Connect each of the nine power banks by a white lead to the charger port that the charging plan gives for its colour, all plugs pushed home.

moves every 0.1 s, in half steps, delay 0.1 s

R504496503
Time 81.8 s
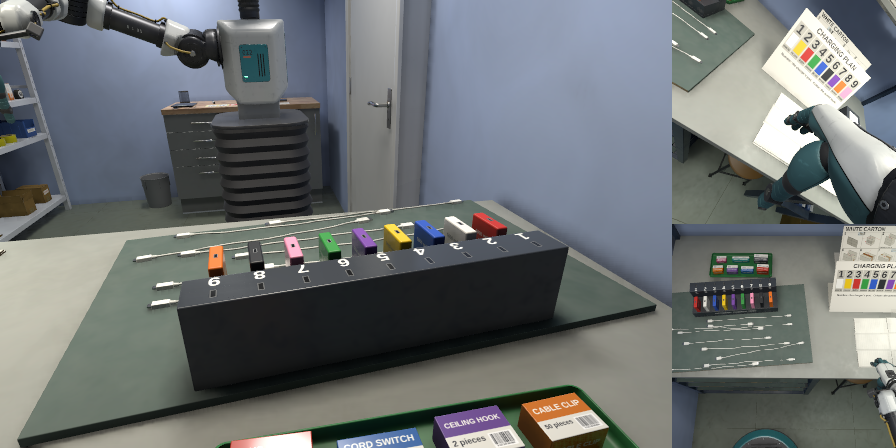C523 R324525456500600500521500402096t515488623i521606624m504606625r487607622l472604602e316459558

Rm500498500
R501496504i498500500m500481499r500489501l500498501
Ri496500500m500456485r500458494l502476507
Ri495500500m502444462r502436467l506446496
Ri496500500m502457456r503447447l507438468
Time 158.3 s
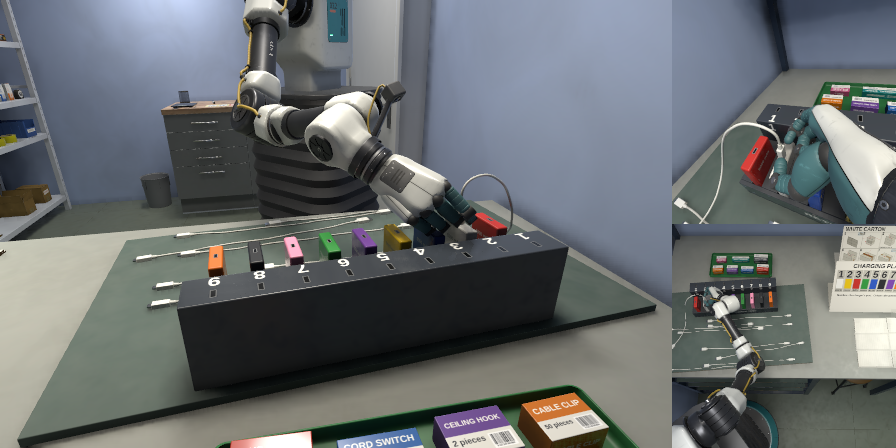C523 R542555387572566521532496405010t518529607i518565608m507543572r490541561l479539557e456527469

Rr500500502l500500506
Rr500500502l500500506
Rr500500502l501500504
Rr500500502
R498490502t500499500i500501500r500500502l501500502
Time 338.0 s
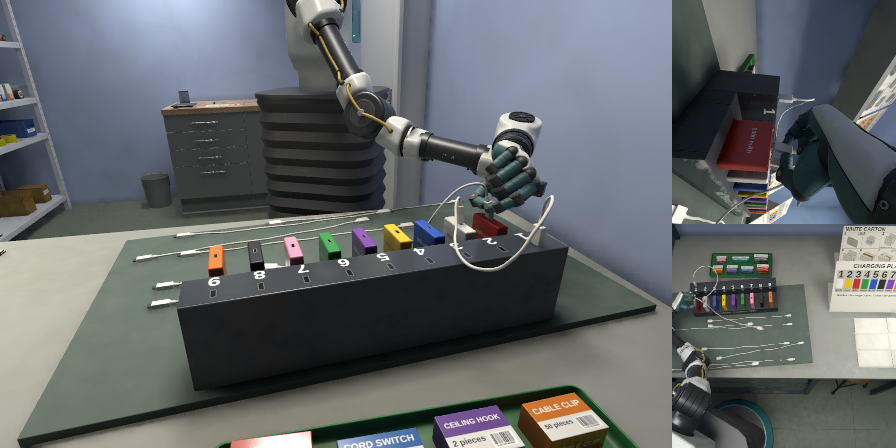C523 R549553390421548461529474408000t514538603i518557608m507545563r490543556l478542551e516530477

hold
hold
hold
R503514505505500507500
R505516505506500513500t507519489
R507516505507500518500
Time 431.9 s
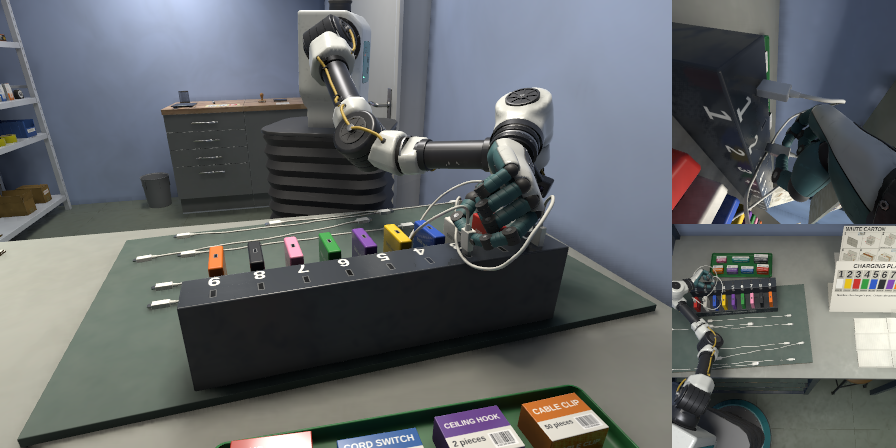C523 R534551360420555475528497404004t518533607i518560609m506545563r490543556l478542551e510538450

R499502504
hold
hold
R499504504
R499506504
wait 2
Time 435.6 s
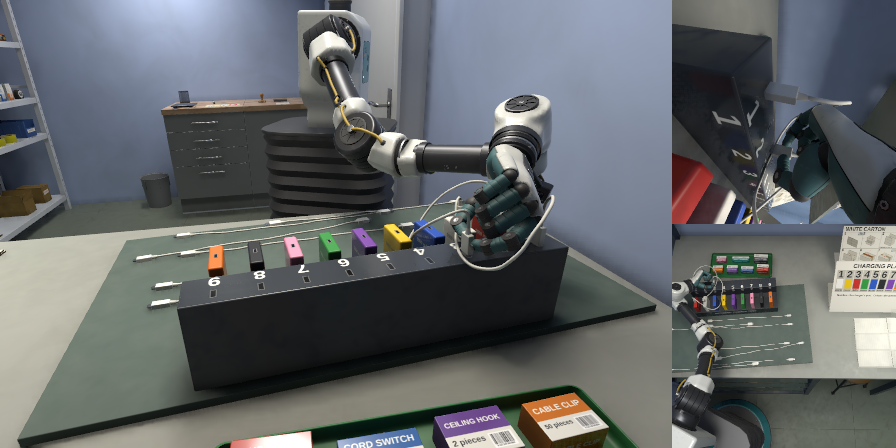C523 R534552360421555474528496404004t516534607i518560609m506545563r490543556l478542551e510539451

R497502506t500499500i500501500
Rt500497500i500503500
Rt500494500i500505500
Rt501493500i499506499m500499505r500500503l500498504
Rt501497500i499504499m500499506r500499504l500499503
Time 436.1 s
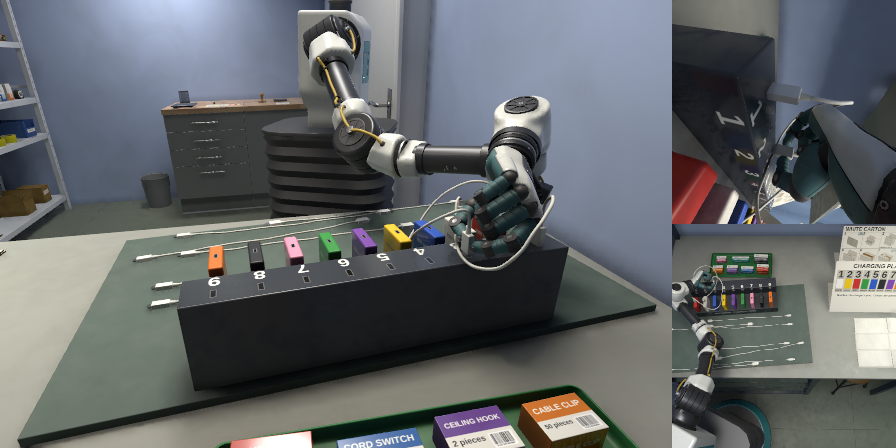C523 R534553360420555475528496404010t516530606i518564609m506545563r490543556l478542551e510539451

Rt501500500i499501499m500500507r500498507l501498506
Rm500500506r500499504l500499503
Ri500499500m500500505r500501504l500500503
Rm500499504r500500502l500500502
Rm500500502r500500502
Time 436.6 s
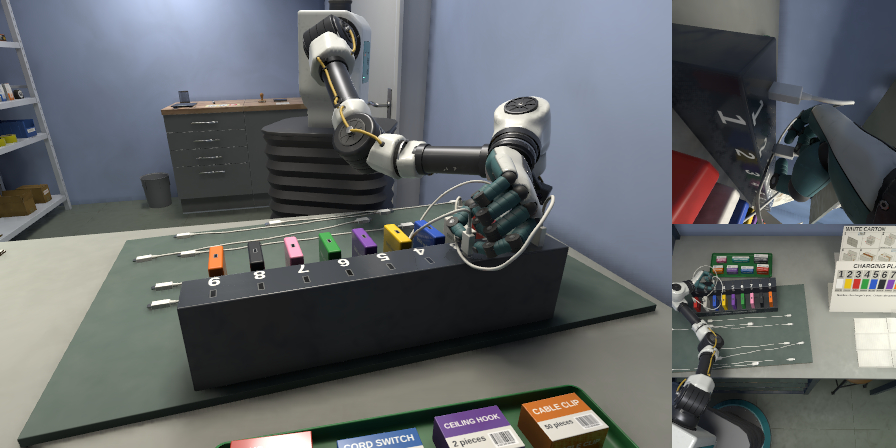C523 R534553360420555474528496404012t517528606i517566608m506544573r490542563l478540557e510539451

Rl501500502
Rr500499501
R499484504r500499501l500500501
R499464504r500499501l500499501
R496458501
R494472499r500500501
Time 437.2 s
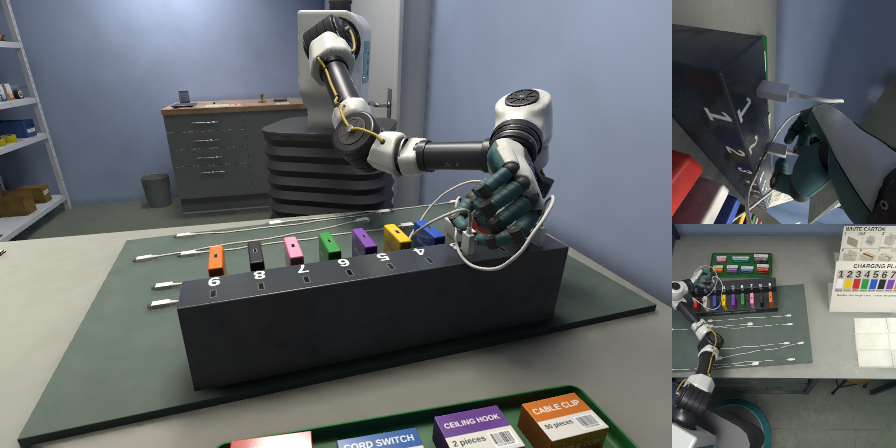C523 R534548360420555474528496404011t517528606i517566608m506544574r490540565l478539560e509538450

R492488499
hold
hold
hold
Rt501505500i501495500
R497498504
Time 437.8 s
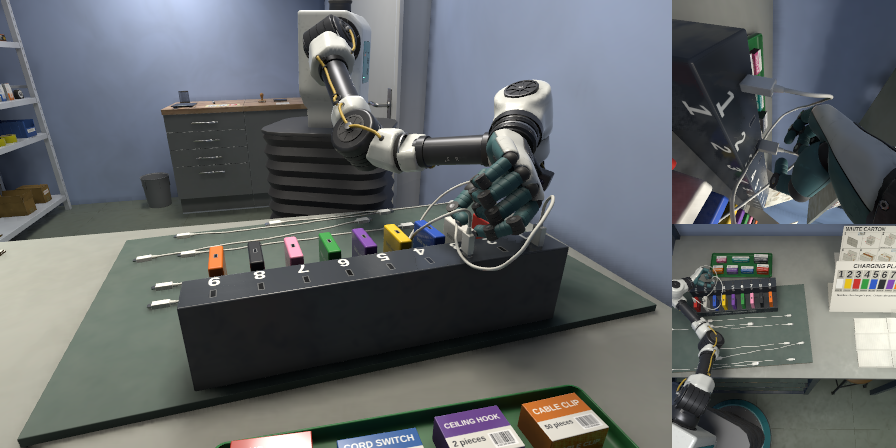C523 R533547360420555474528496404010t517529606i517565608m506544574r490540566l478539560e509537449

Ri501495500
Rt500502500i500495500
Ri500495500
Rt500501500i501495500
Rt500502500i501495500
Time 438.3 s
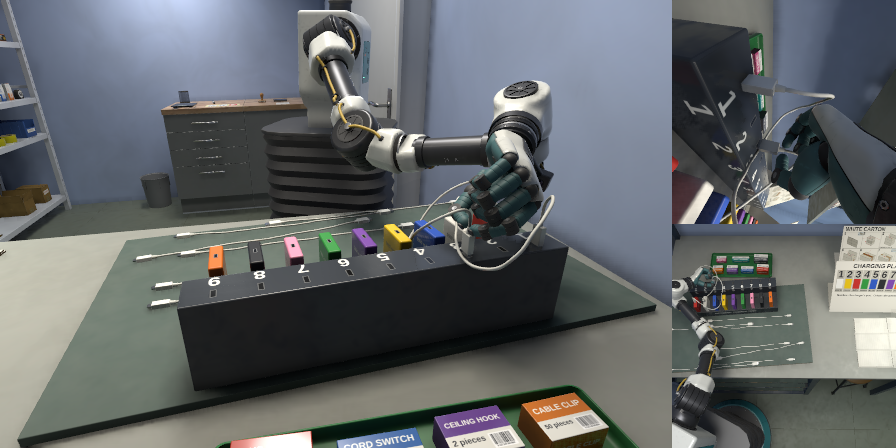C523 R533548360420555474528496404001t518534606i518557608m506544574r490540566l478539560e509537450

Rt500503500i501495500
Rt500504500i500495500
Ri500500499
R499498504t500499499i500498499
R499504504t500503498i501495497m500500499r500500499l501500499
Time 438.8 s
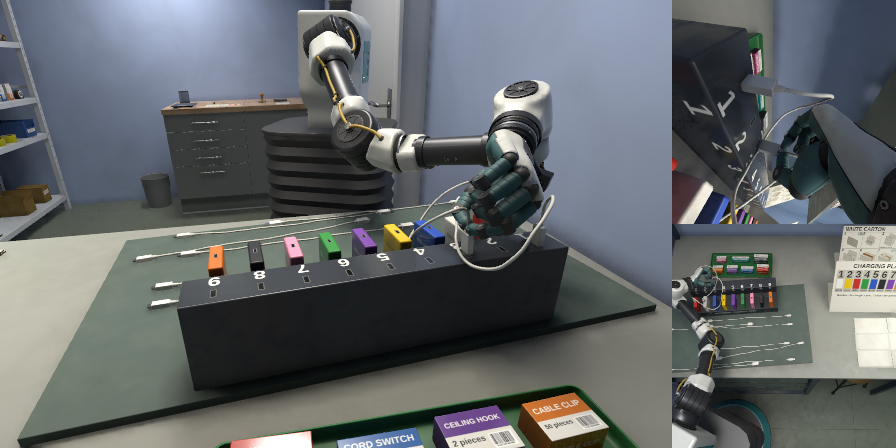C523 R533548360420555474528496404000t518537607i519554608m506544574r490540566l478539560e509537450

R499510504t500505497i501492496m500500497r500500497l501500497
R497514504t501507497i502492496
R497518504m500500497r500500497
R500520502t501506497m500500497r500500497l501500497
R499520504m500500497
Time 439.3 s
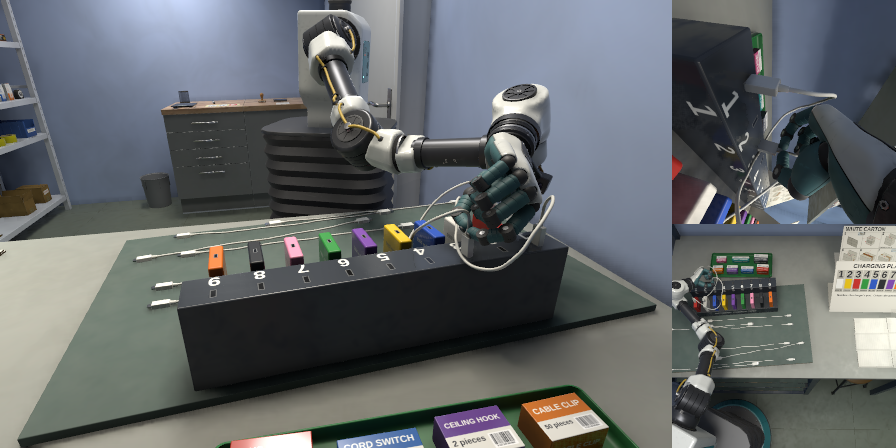C523 R533548359420555474528494404000t519537606i522552608m506544570r490540562l479539556e509537450

R501522506i498493496m500500497r500500497
R501524506m500500497r500500497l500500498
R499524506
Rm500500497r500501497l500501498
R499522504
hold
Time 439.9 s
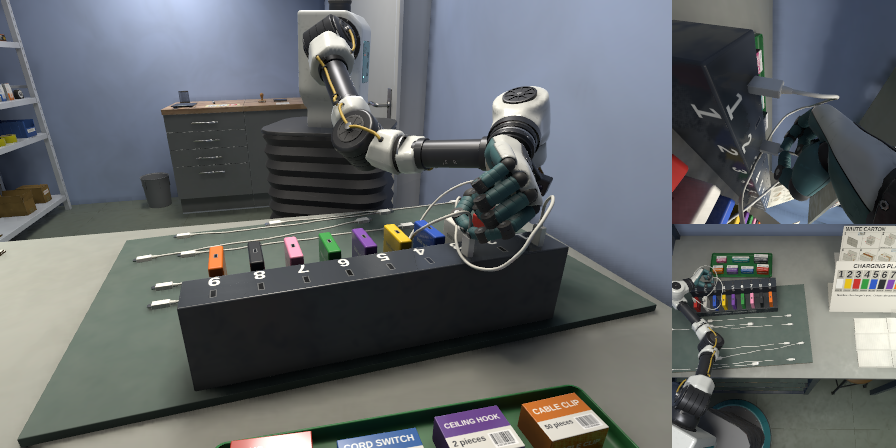C523 R533549360421555474528494404000t517538605i519552607m507544565r491541558l479540552e509538450

R499522504m500501498r499501499l500501499
hold
hold
R500502502502500500500r500501499l500501499
R500504502504498503500
R497500504
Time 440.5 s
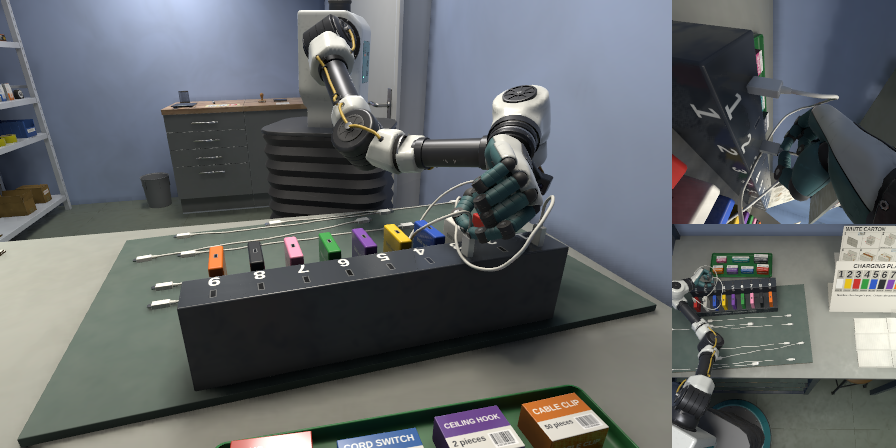C523 R533549359421555474528495404000t517537605i519552607m507545563r490542556l478541551e509537450

R497496506r500501500
Rt501502499i500498498m500500502r500500501l500499501
R497496504t501496501i499508500m500500504r500499506l501498506
Rt500491502i498514501m500497508l501498505
Rt500491502i498514500m500499509r500498508l500499504
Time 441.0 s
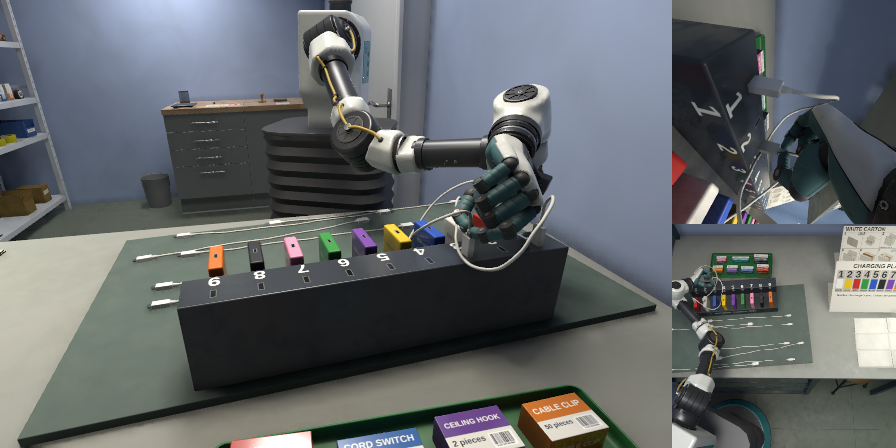C523 R533549359420555474529496404002t517534606i518558607m507544567r490541561l479540555e509538450

Rt500492502i499509500l500500502
R499494504t500496500m500501504l500500502
Rt500499499
Rr500500501l500500502
Ri500499500
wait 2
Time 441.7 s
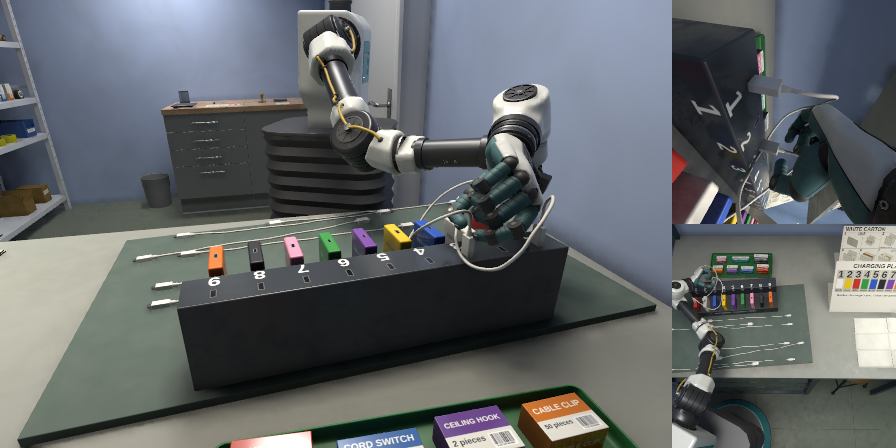C523 R533549360420554474529496404013t517527606i517567607m507544574r490540566l478539559e509538450

R505484505t500501500
R513470508498502498500t500504499i500497499m500500499r500500498
R521452510t500501500i500499500m499500500r500501500
R524442513496502499500t500503499i500497499m500500499r500500499l501500499
R528428515498500500500t500501501i500499501m500500501r500500501l501500501
R529418520t500501500i500498500m501500500r499500500l501500500
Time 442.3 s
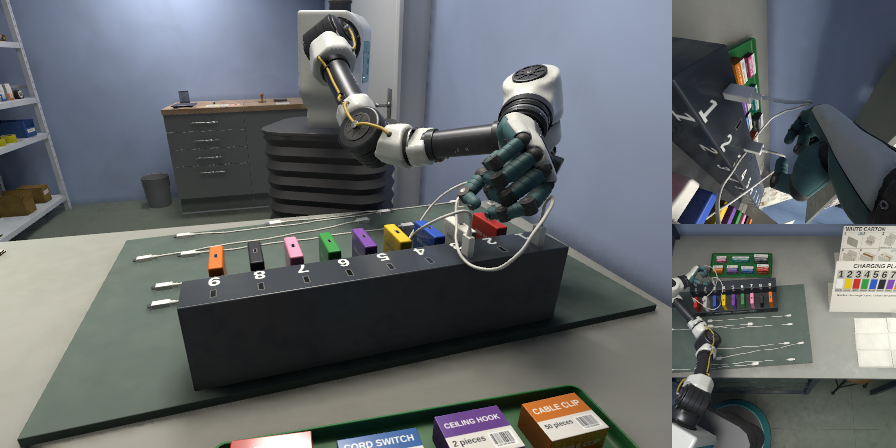C523 R538540361421555474528494404009t517530606i518565607m506543573r490540565l479539559e515535450

R525406529495498503500t500499501i500501501m500500501r500500501l500500501
R518404544493498507500t500502499i500497499m499500500r500500499
R508410565486496510500t500499500i500499500r500500501
R498428585480496508500t501502499i501497499m500500499r500500499l500500499
R489456604476494510500t500499501i500501501m500500501r500500501l500499500
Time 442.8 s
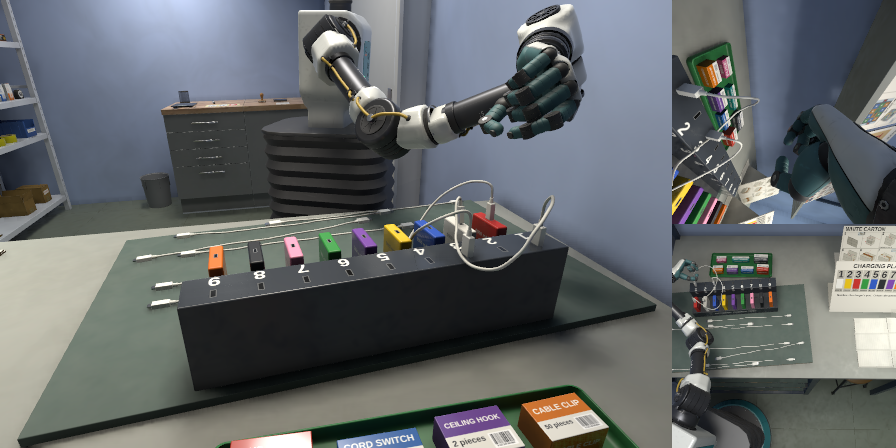C523 R543518371419549468530489405007t517531606i518563607m506543574r490540566l479539559e519534451

R485480613474490509500t500500501m500500501
R486500617474488507500l500500501
R488512616477484502500
R495522601487478492500
R506528576499470482500
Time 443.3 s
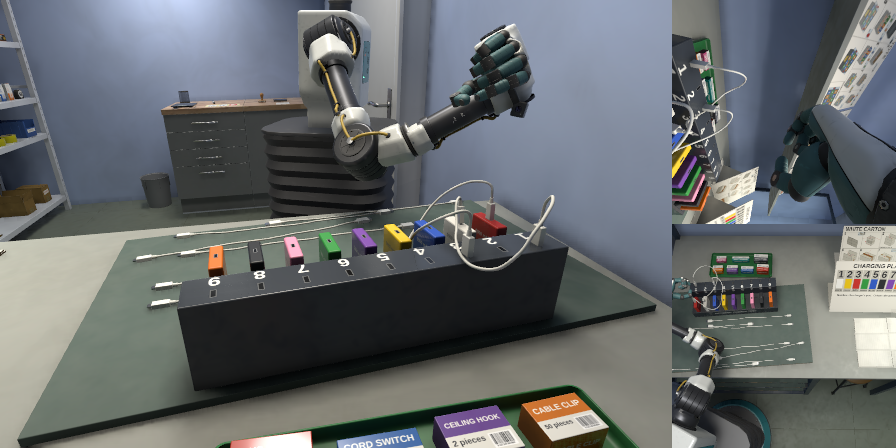C523 R541515398422538450542471414008t517531607i518564608m506543574r490540567l478539560e505548458

R523524539513466474500
R540516505523466474500r500500499
R551508489531468475500
R553504488535470478500
R550500495534472480500
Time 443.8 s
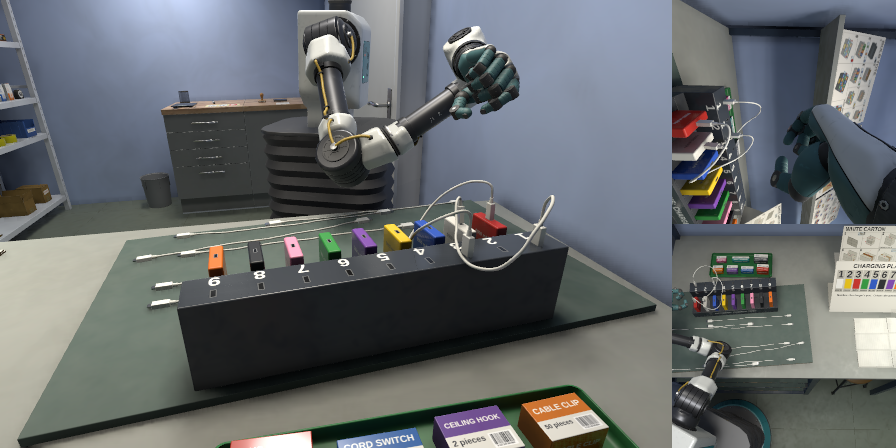C523 R550521403448560439559474423008t517530607i518564608m506543574r490540566l478539560e500545454

R542498504530476483500
R531496508523482488500
R522498510518488493500
hold
hold
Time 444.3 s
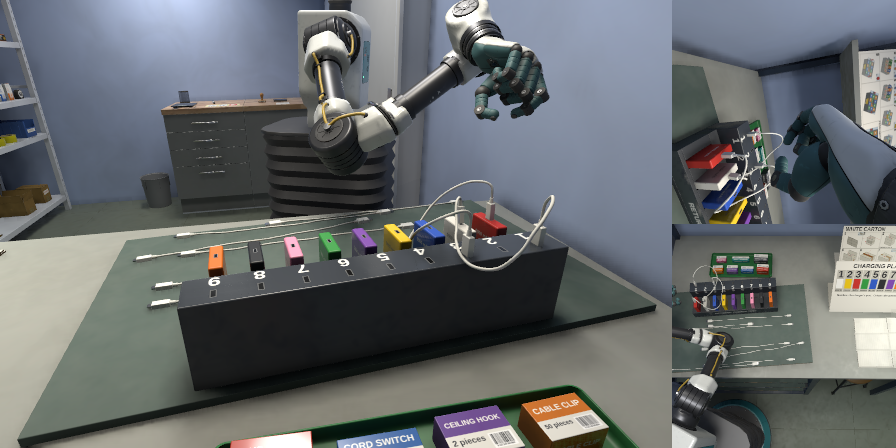C523 R559522403465577447568483429008t517530607i518564608m506543574r490540566l478539560e498538448

hold
hold
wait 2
R504496503
hold
hold
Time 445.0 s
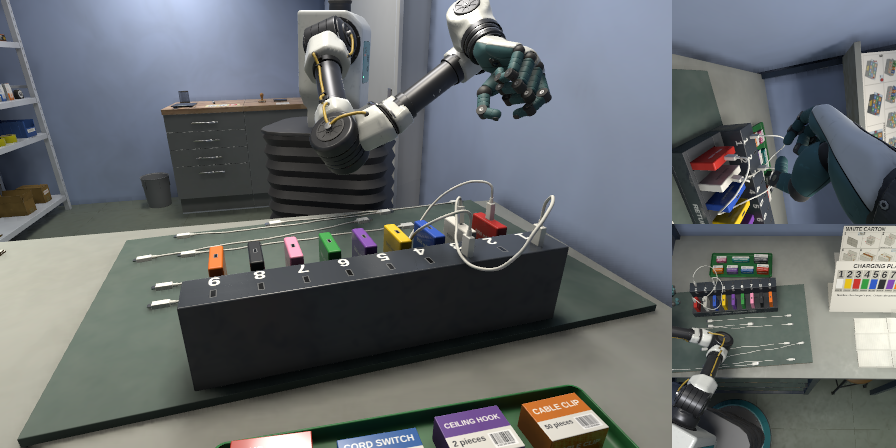C523 R559522403465578447568483429008t517530607i518564608m506543574r490540566l478539560e499538449

R501496504
hold
hold
B500500498
B500500490
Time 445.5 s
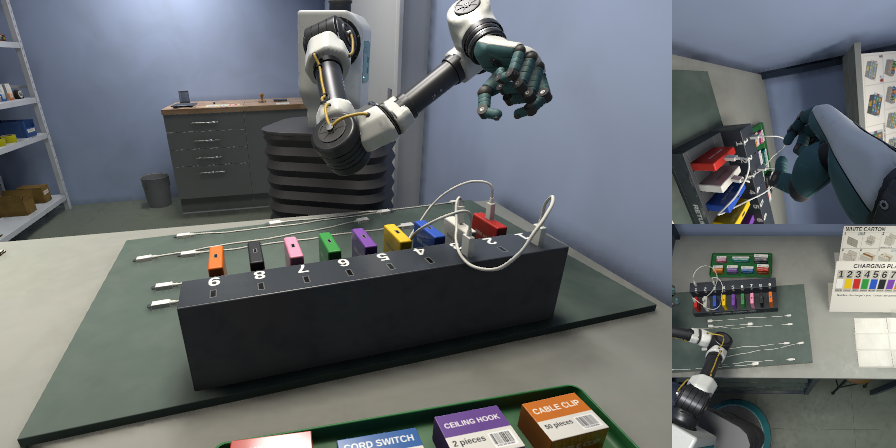C523 R559522403465577447568483429008t517530607i518564608m506543574r490540566l478539560e499539449

B499499479
B498498468
B498498459
B498498450
B498497441
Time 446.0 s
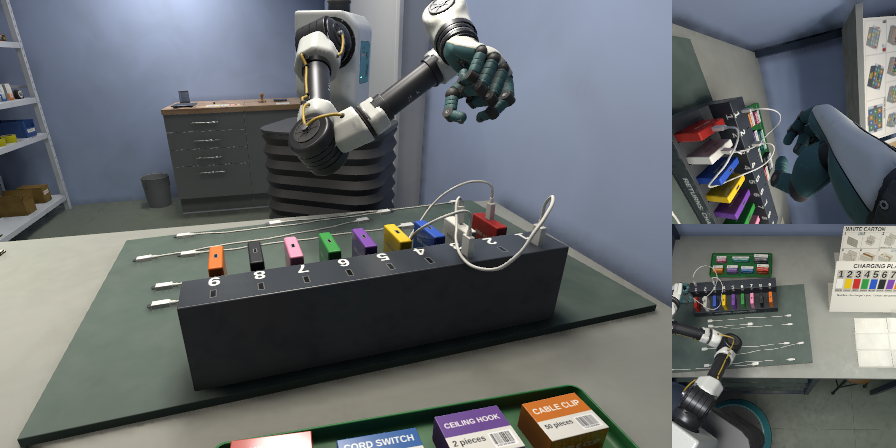C523 R537522396458577452558483421008t517530607i518564608m506543574r490540566l478539560e483538449

B497497434
B497497430
B497497426
B497496422
B496496421
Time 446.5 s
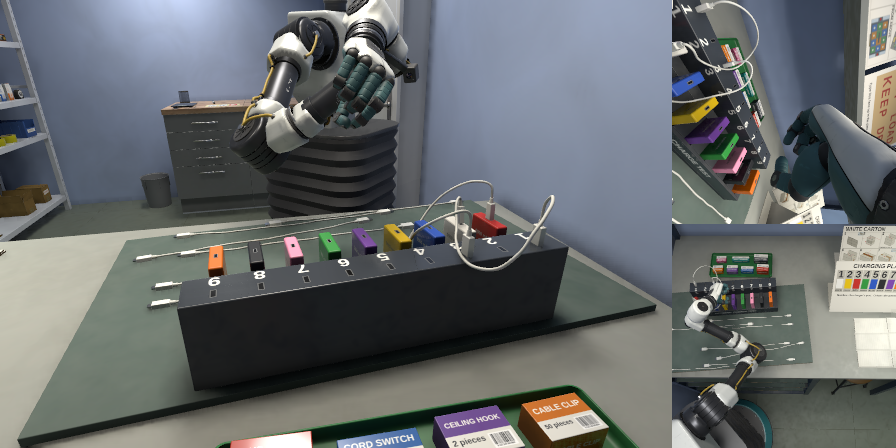C523 R489522391447577466535483408008t517530607i518564608m506543574r490540566l478539560e451539457

B496496422
B497497424
B497497429
B497497433
B498497440
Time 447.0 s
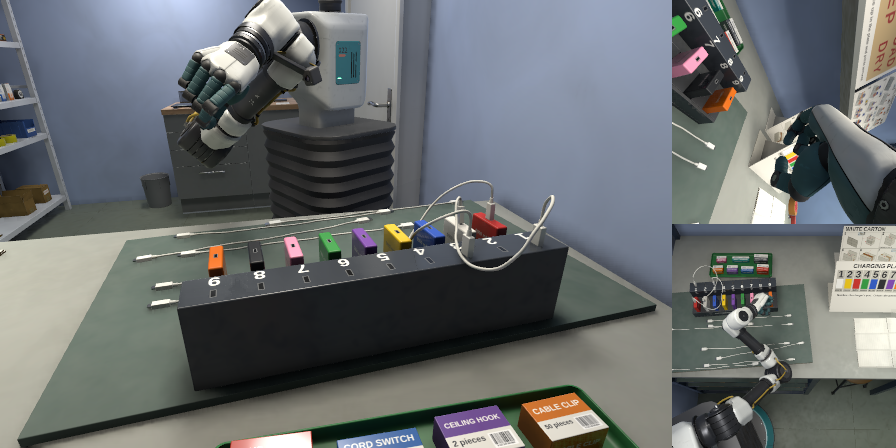C523 R440522399440578481508483402008t517530607i518564608m506543574r490540566l478539560e422539473

B498498447
B498498458
R504496501500500500500 B498498466
B499499476
B500500488
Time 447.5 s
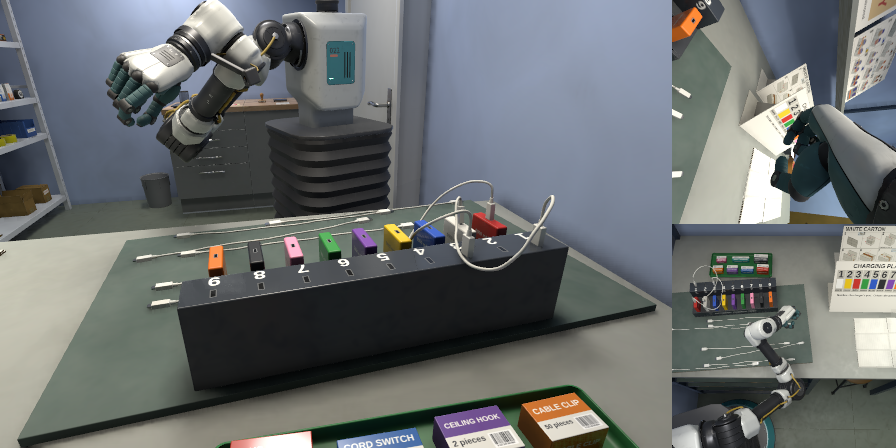C523 R414522410438578491493483402008t517530607i518564608m506543574r490540566l478539560e408538485

hold
hold
hold
hold
hold
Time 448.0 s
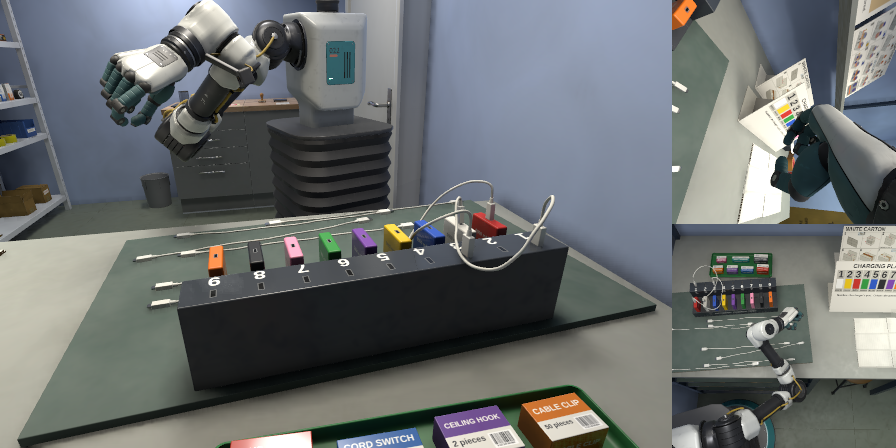C523 R414522410438578491492483402008t517530607i518564608m506543574r490540566l478539560e407538485

hold
hold
R508512491503496496500
R514530482505490493500
R519550473508486489500
R522560468508484487500
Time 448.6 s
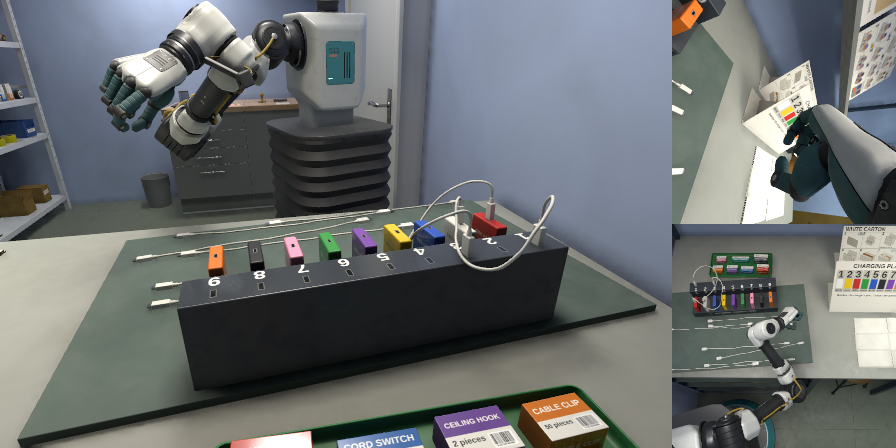C523 R415527407440580491496486401008t517530607i518564608m506543574r490540566l478539560e407539486

R525572464509482483500
R527578464510482479500
R527580466512482478500
R527582466512480478500
R527582466512480480500
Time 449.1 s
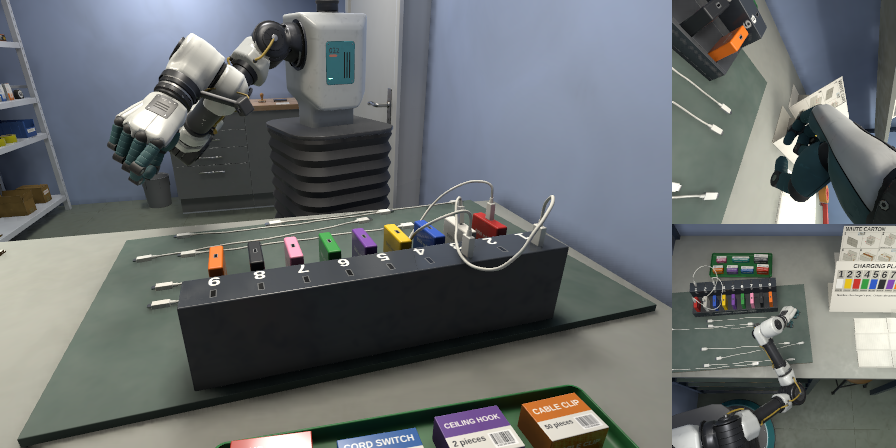C523 R421547398455589491510495401008t517530607i518564608m506543574r490540566l478539560e408542489

R527580466510480479500
R524572468508482481500
R521560475505486483500
R517544483503490486500
R514530490502492490500
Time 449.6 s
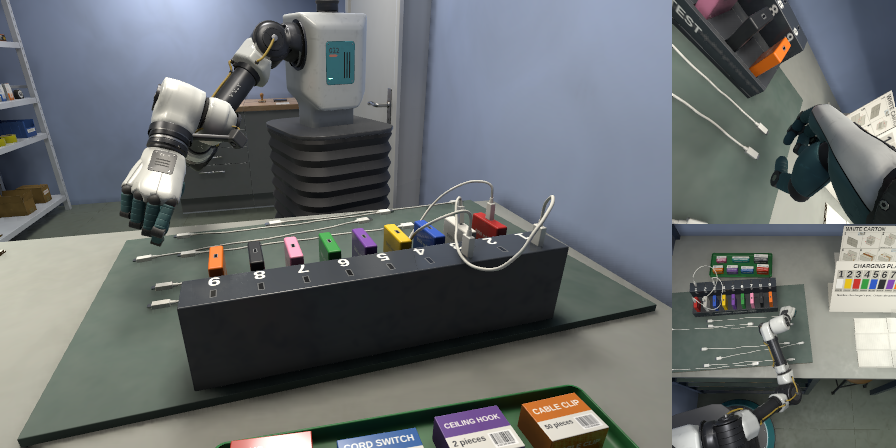C523 R428566390472596493524500403008t517530607i518564608m506543574r490540566l478539560e413546489

R509514496
hold
hold
hold
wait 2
R499496504
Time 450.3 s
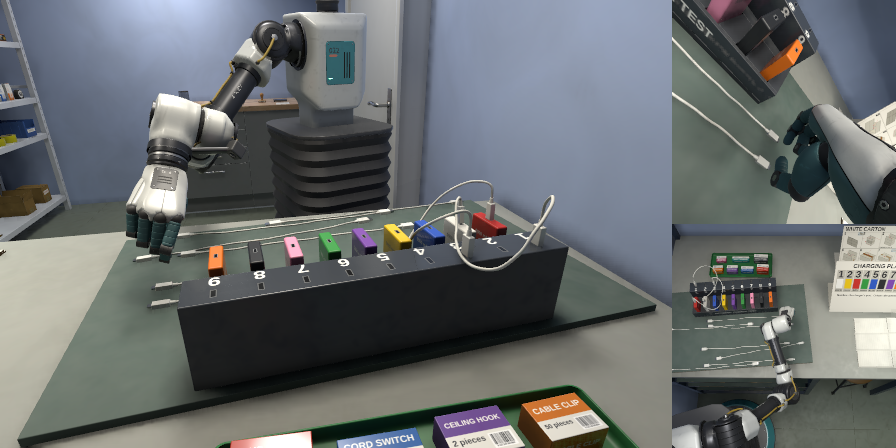C523 R429570389475597493527500404008t517530607i518564608m506543574r490540566l478539560e414547489

hold
hold
hold
R500502502499500506500
R500508502495500513500
R499514504494500521500
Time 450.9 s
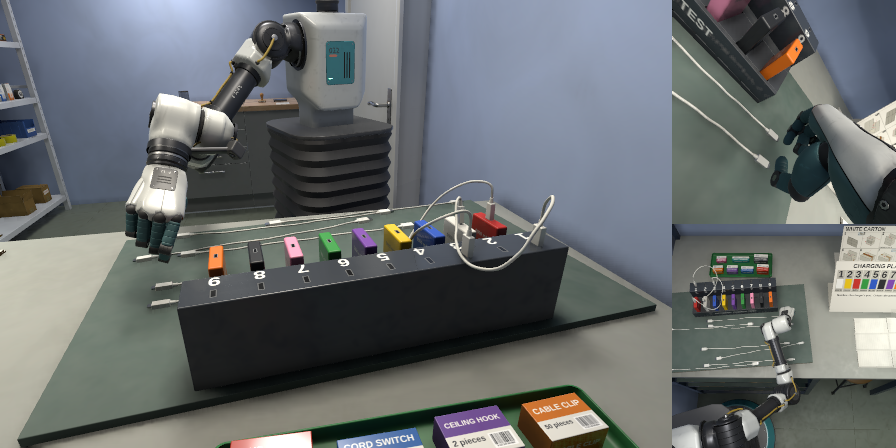C523 R429570389472596493526500404008t517530607i518564608m506543574r490540566l478539560e415548489

R499516504493500527500
R497522504492500531500
R497524504490500533500
R495526505490500533500
R497524506490500533500
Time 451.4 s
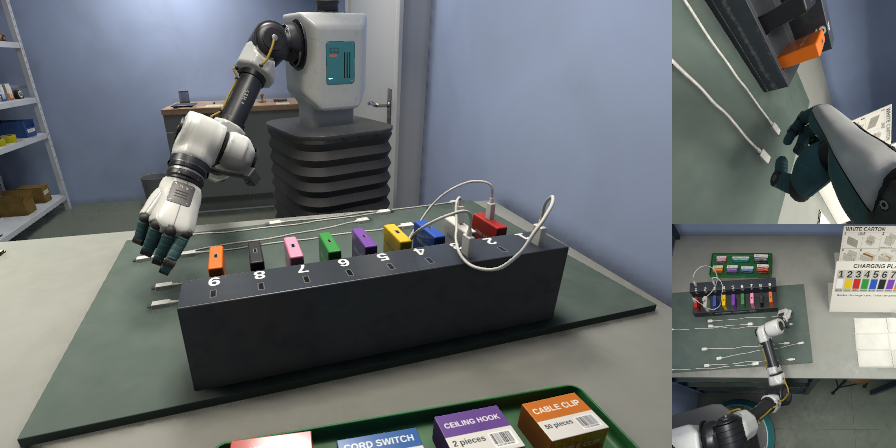C523 R427576389450586486526500404008t517530607i518564608m506543574r490540566l478539560e425556493

R497524504493500525500
R500526502495500517500
R500522502496500509500
R502516502
R502508502
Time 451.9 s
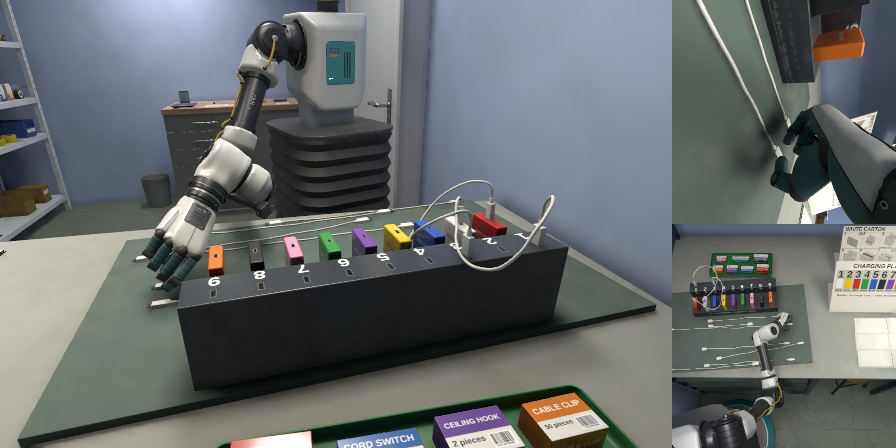C523 R426582389437576483526500404008t517530607i518564608m506543574r490540566l478539560e431560496

R502506502
hold
hold
hold
Rt500502499i500497499
R499494504t501505498i501495498m500500497r500500498l501500498
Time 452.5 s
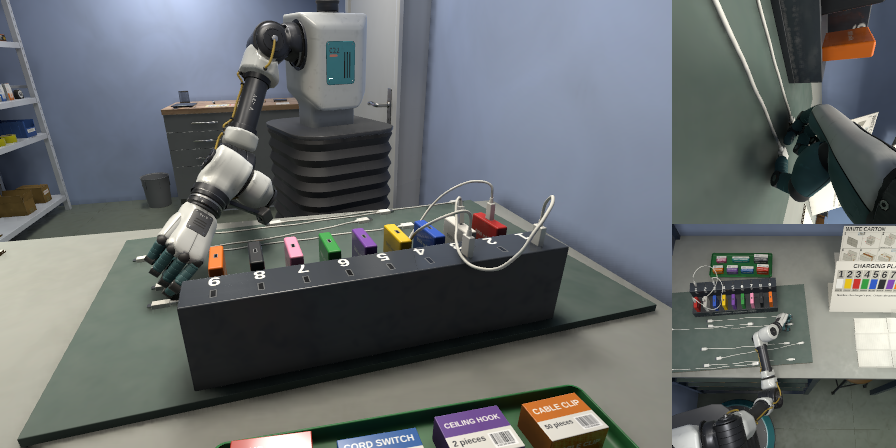C523 R426584389437576482526500404008t517531607i518564608m506543574r490540566l478539560e431560496

Rr500500497
Rt501505498i501496498m500500497r500500497l501500497
R502494502t500498501i499502501m500500502r500500502l500500501
Rt500497502r500500502
Rt499496502i499503502
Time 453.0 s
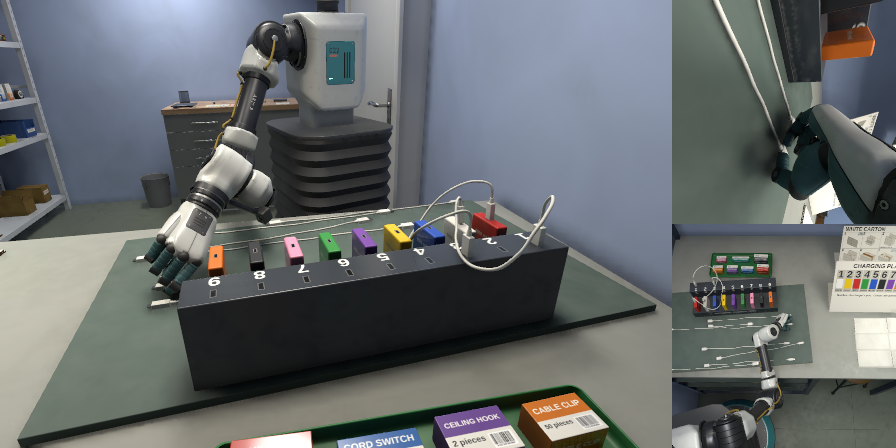C523 R426583389437576483526500404003t518533606i518561607m506543573r490540565l479539559e431560496

Rr500500501
Rt500499500
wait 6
R502498502
hold
hold
hold
Rt500505500i501494500
hold
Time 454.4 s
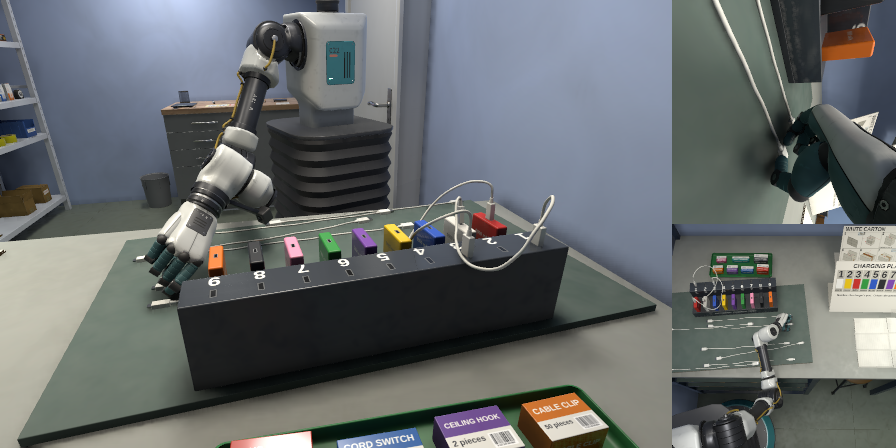C523 R426583389437576483526500404006t518532607i518563608m506543574r490540566l479539560e431560496

hold
Rt500498500i500499499
Rt500501498i500496497m500500499r500500499l500500499
Rt501504497i501493496m500500497r500500497l500500497
Rt501506497l501500497
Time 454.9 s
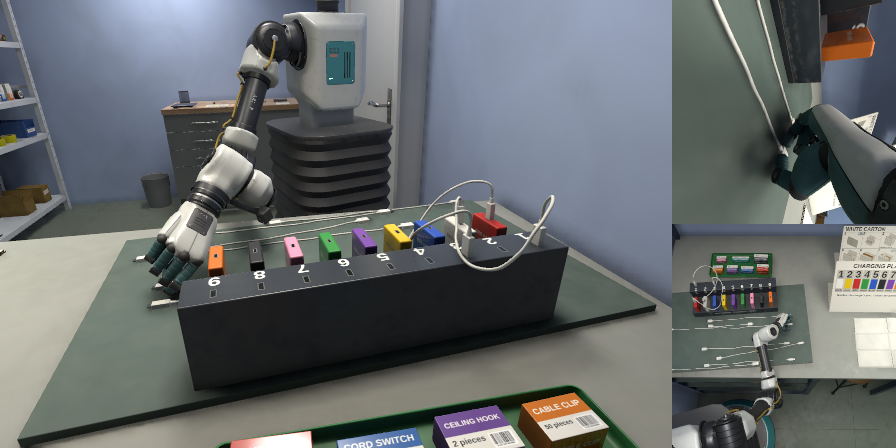C523 R426583389437576483526500404002t518534606i518558608m506543573r490540565l479539559e431560496

Rt500503499i500497499m500500497r500500497
Rm500500497r500500497l501501498
Rm500500497l500500498
Rm500500497r500500497l500500498
Rm500500497r500501498l500500498
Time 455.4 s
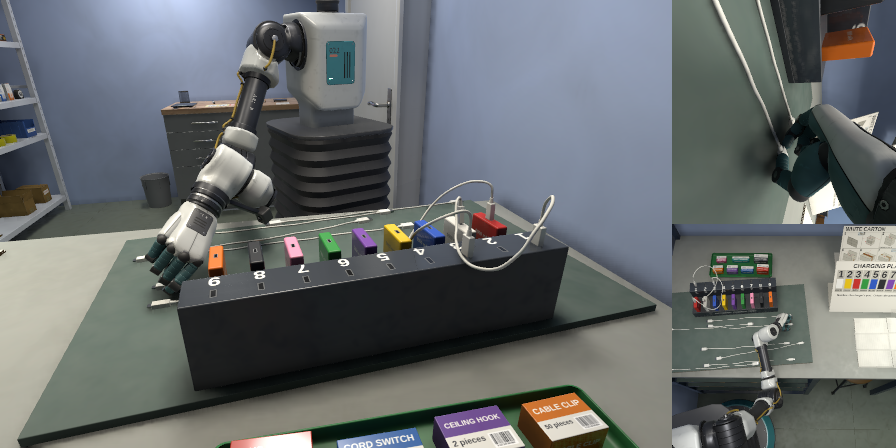C523 R426583389437576483526500404001t518534606i518557608m506543568r491540560l479539555e431560496

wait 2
Rt500502499i500498499
Rt501500500i500499500m500500501r500499500l500500501
R500494502t500498500i500502500
Rt500496501i500503500
hold
Rt500499500i500503500m500500501r500500501
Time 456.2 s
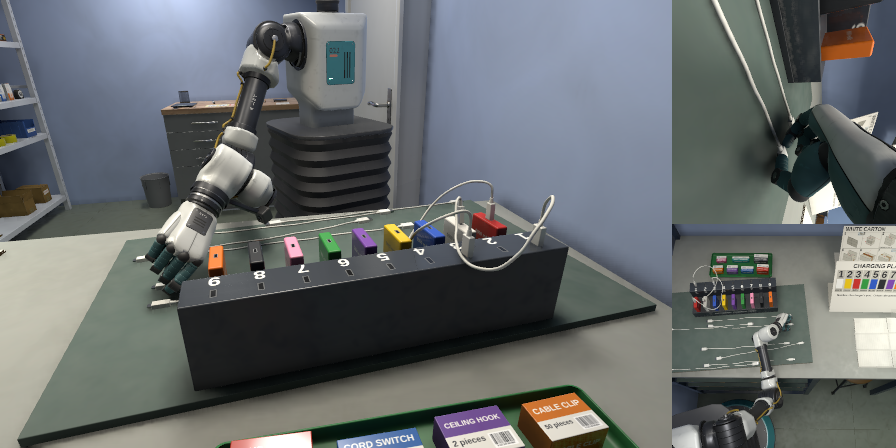C523 R426583389437576483526500404005t518531607i518560608m506543567r491540559l479540554e431560496

R502496502m500500504r500500503l500500502
Rm500500505l500499504
Rt500501500m500500505r499501503
Rm500500504r499501504
Rl501500502
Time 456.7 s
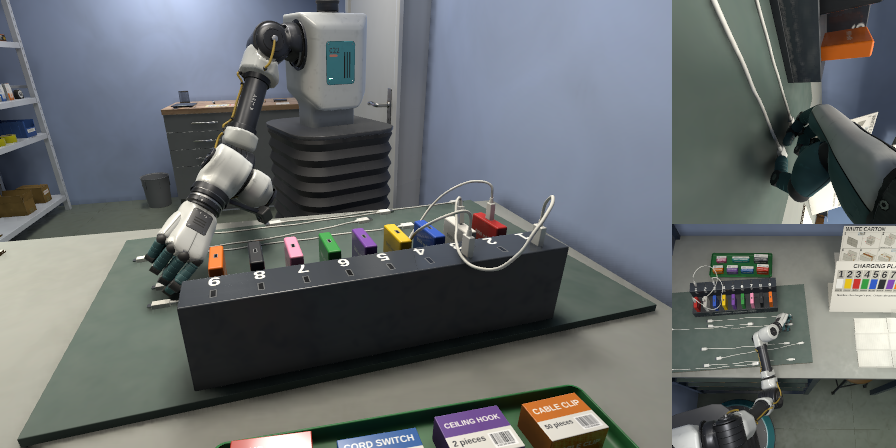C523 R426583389437576483526500404006t518531607i518562608m506543572r490540563l478539558e431560496

Rr500500502
Rr500500501
Rm500501500
hold
hold
R502498502
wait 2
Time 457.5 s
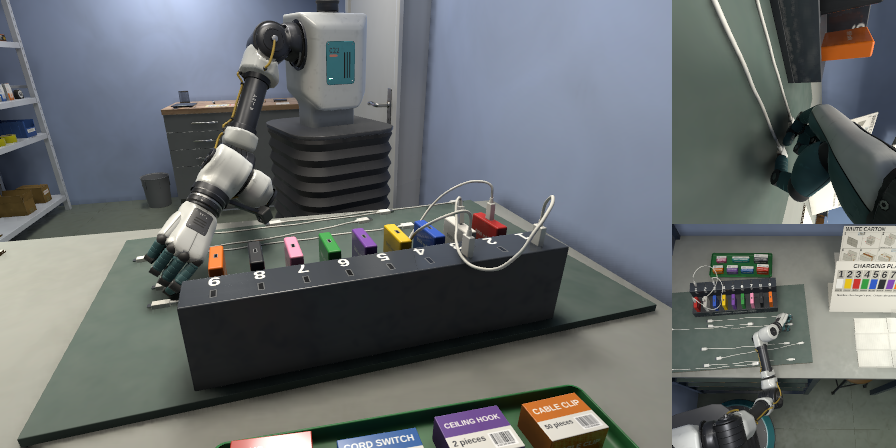C523 R426583389437576483526500404006t518532607i518562608m506544574r490540566l479539560e431560496

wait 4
Rt499505500i500495500
hold
Rt500504500i500495500
Rt500499499i500499499
R500496502t501502497i501496497m500500499r500500499l500500499
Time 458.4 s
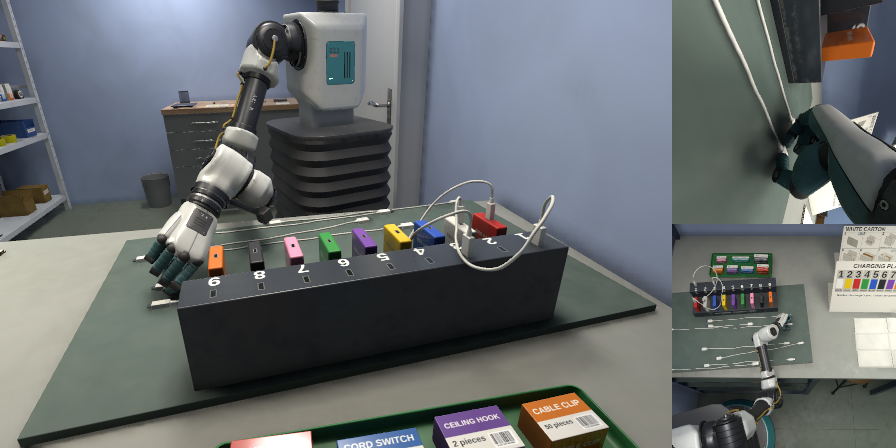C523 R426583389437576482526500404001t517535607i518559609m506544574r490540566l479539560e431560496

Rt501505496i501493496m500500497r500500497l500500497
Rt501507496i501493496l501500497
Rt501507497i501493497m500500497r500500497
Rm500500497r500500497l501501497
Ri501494497m500500497
Rt500504498i501496498m500500497r500500497
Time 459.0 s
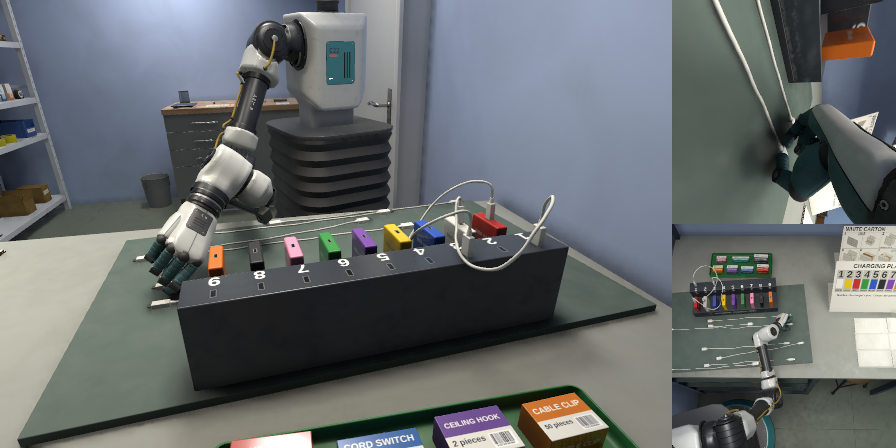C523 R426583389437576483526500404001t518534606i518557608m506544569r490540561l479539555e431560496

Rm500500497r500501497l500500498
Rm500500497l500500498
Rt500503499i500497499r500500498
Rt500501500i500499500m500500501r500500501l500500501
R502494502t500499500i500501500m500500502
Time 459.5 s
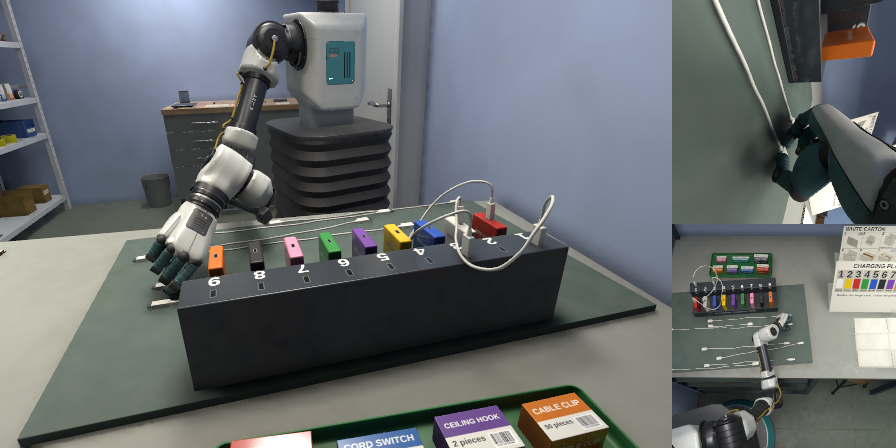C523 R426583389437576483526500404001t517534606i518558608m506544565r490541558l479540553e431560496

Rt500497500i500503500r500500502
hold
hold
Ri499502500m500500503r500500502l500500502
Rm500500505r500500503l500500503
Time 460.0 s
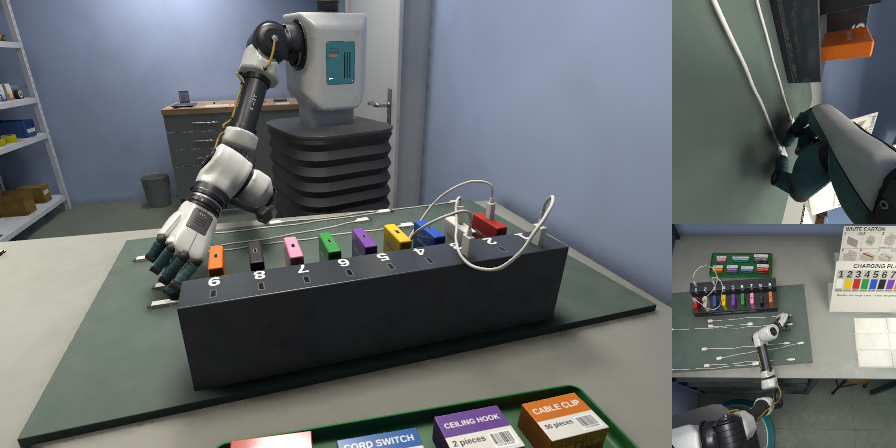C523 R426583389437576483526500404006t517531606i518561608m506544568r490541560l479540555e431560496

Rm500500505r500501503
Rm500500502r500500502
Rm500500502r500500502l500500502
Rm500500502
Rr500500502
R502498502l501500501
Rr500499501
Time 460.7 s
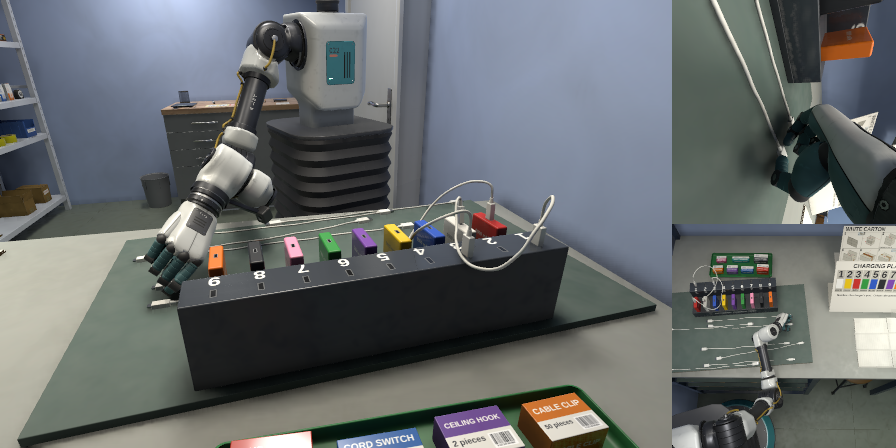C523 R426583389437576483526500404006t517531606i518562608m507544574r490541565l478540559e431560496

hold
Rl500499501
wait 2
Rt500505500i501495499
hold
Ri501495500
Rt500498500i499500500
Rt500501498i500497498m500500499l500501499
